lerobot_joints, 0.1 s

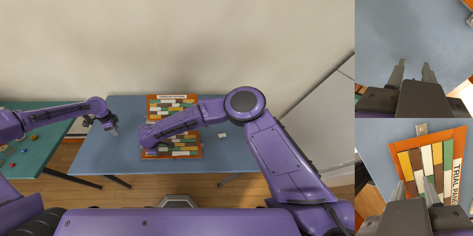R joints 105 -8 61 94 -65 -70 28, 386 114 59, 14 0 -99, 99 -1 14, 40. L joints 121 58 35 98 -56 -72 -19, 499 365 73, 0 -1 -100, -92 -38 1, 40. Torso joints 816. Base. Head 0 52. Camera 125 1 666, 62 0 -78, 0 -100 0
{"right_j1.pos": 104.9, "right_j2.pos": -8.2, "right_j3.pos": 61.1, "right_j4.pos": 93.5, "right_j5.pos": -65.0, "right_j6.pos": -70.3, "right_j7.pos": 28.3, "right_grip.pos": 43, "left_j1.pos": 120.9, "left_j2.pos": 58.0, "left_j3.pos": 35.4, "left_j4.pos": 98.0, "left_j5.pos": -55.9, "left_j6.pos": -72.1, "left_j7.pos": -19.0, "left_grip.pos": 43, "t1.pos": 816.1, "forward.pos": 0.0, "left.pos": 0.0, "turn_left.pos": 0.0, "pan.pos": 0.0, "tilt.pos": 51.7}

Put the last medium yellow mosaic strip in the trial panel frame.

{"right_j1.pos": 108.3, "right_j2.pos": 4.8, "right_j3.pos": 59.4, "right_j4.pos": 103.0, "right_j5.pos": -65.2, "right_j6.pos": -69.0, "right_j7.pos": 26.3, "right_grip.pos": 43, "left_j1.pos": 121.0, "left_j2.pos": 58.0, "left_j3.pos": 35.4, "left_j4.pos": 98.1, "left_j5.pos": -55.9, "left_j6.pos": -72.2, "left_j7.pos": -18.9, "left_grip.pos": 43, "t1.pos": 816.0, "forward.pos": 0.1, "left.pos": 0.0, "turn_left.pos": 0.0, "pan.pos": 0.0, "tilt.pos": 51.7}
